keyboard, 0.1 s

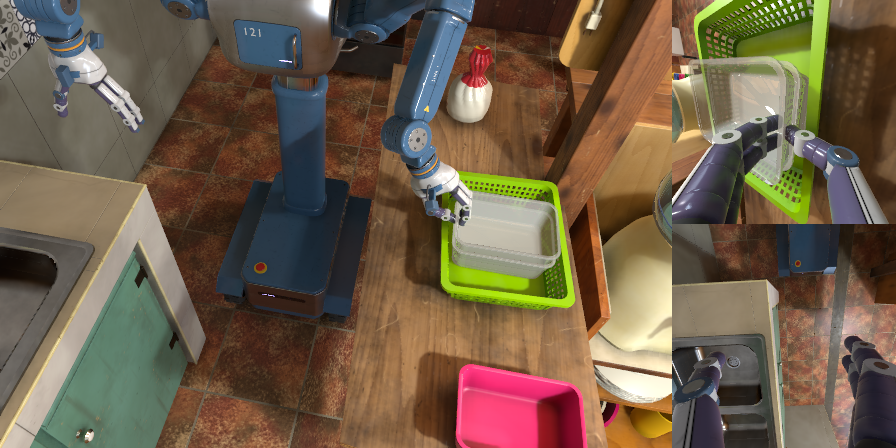R -431 671 764, 0 100 0, 98 0 -19, 126, tips 0 -75 146, 12 74 147, -12 74 147. L 272 849 676, 55 82 -13, -81 57 15, 0, tips 0 8 145, 12 -8 147, -12 -8 147. Camera 943, 2 79 61, 100 -2 0

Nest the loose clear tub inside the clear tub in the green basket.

L> z5 thumb 0 3 0 index 0 -3 0 middle 0 -3 0
